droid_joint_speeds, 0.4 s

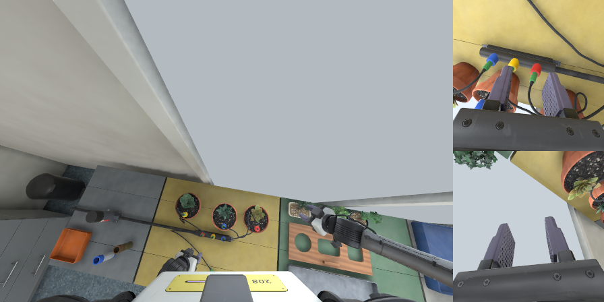R joints -39 81 -27 129 14 -29 34, 203 -357 301, 32 27 -91, -64 77 0, 44. L joints -51 21 -24 112 7 -45 10, 10 156 152, 10 -29 -95, 28 93 -25, 44. Torso joints 720. Base. Head 0 69. Camera 216 0 1023, 36 0 -93, 0 -100 0

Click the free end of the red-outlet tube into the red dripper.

[0.00, 0.00, 0.00, 0.00, 0.00, 0.00, 0.00, 0.53, -0.04, -0.17, 0.07, 0.08, 0.18, -0.54, 0.28, 0.53, 0.000, 0.000, 0.000, 0.000, 0.00, 0.00]
